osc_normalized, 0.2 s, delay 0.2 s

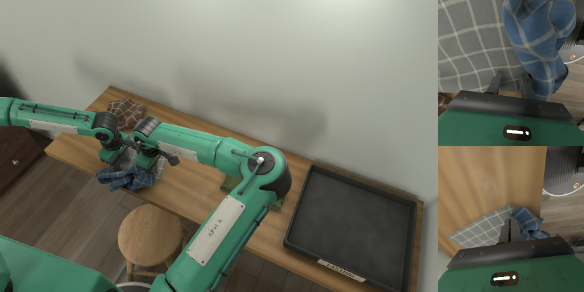R 536 -12 63, 2 13 -99, -100 10 0, 2. L 544 122 15, 0 -1 -100, -99 14 0, 40. Base. Camera 85 -393 927, 57 18 -80, 31 -95 0

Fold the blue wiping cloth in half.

[0.000, 0.000, 0.000, 0.000, 0.000, 0.000, 0.99, -0.003, 0.000, -0.002, 0.001, -0.004, 0.000, 0.22, 0.000, 0.000, 0.000]
